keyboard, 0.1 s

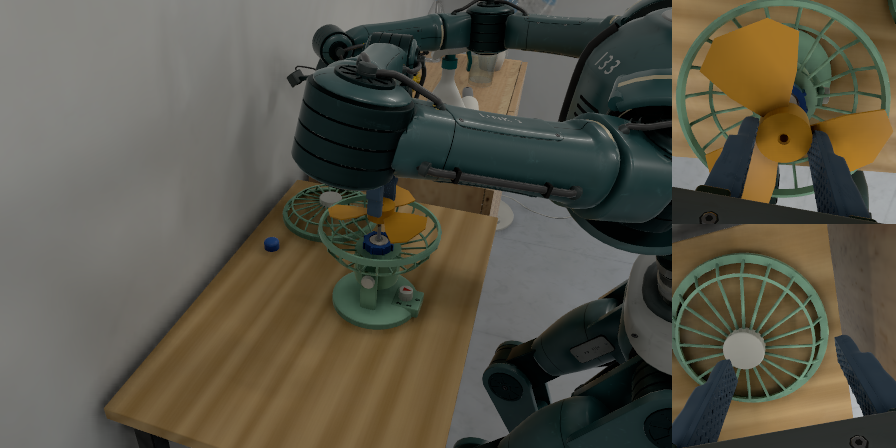R -2 516 1027, 0 100 0, 34 0 94, 74. L 72 442 723, 0 100 0, 47 0 88, 39. Base. Camera 633, 1 56 83, 100 -1 0

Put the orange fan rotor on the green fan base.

L> f4 x10
